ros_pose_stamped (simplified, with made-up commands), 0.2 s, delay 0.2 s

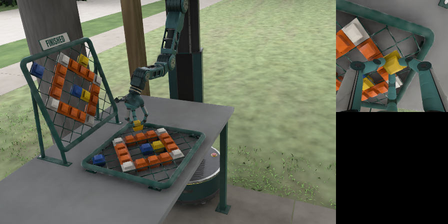R 577 -157 89, 0 0 -100, -87 50 0, 36, tips 0 -26 152, 22 13 151, -24 14 151. Base. Camera 1907 314 803, -88 -20 -43, -19 98 -7
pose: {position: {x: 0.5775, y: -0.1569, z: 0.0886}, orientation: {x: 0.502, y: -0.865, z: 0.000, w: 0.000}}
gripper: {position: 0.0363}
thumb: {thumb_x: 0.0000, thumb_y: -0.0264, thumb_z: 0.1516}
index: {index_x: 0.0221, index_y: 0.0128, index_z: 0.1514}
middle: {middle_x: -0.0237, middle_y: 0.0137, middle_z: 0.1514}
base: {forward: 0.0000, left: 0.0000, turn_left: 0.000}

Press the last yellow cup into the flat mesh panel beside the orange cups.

pose: {position: {x: 0.5769, y: -0.1592, z: 0.0579}, orientation: {x: 0.498, y: -0.867, z: 0.000, w: 0.000}}
gripper: {position: 0.0218}
thumb: {thumb_x: 0.0000, thumb_y: -0.0067, thumb_z: 0.1428}
index: {index_x: -0.0009, index_y: -0.0003, index_z: 0.1394}
middle: {middle_x: 0.0003, middle_y: -0.0033, middle_z: 0.1374}
base: {forward: 0.0002, left: 0.0000, turn_left: 0.000}
